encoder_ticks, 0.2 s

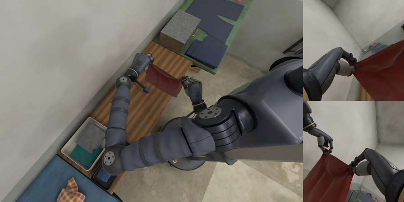R joints 0 1 -83 108 73 87 -107, 326 73 270, 93 -15 -34, 34 -5 94, 0, tips 14 41 125, 21 49 125, 8 50 126, -10 43 56, -22 42 51. L joints 30 66 -46 108 -30 28 93, 502 163 276, 32 -64 -70, -31 63 -71, 0, tips 16 -43 122, 24 -54 125, 6 -52 124, -10 -43 56, -22 -42 51. Torso joints 797. Base. Camera 121 445 876, 29 -25 -92, -54 -84 7
2051,2056,1098,3273,2881,3041,829,0,14,41,125,21,49,125,8,50,126,-10,43,56,-22,42,51,2394,2795,1523,3282,1703,2371,3107,0,16,-43,122,24,-54,125,6,-52,124,-10,-43,56,-22,-42,51,797,0,0,2048

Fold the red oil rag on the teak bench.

2048,2049,1096,3267,2878,3043,827,0,17,65,115,20,37,120,5,38,119,-10,44,56,-21,42,51,2399,2794,1521,3279,1701,2376,3109,0,17,-58,116,22,-45,121,6,-45,120,-10,-44,56,-21,-41,51,797,0,0,2048
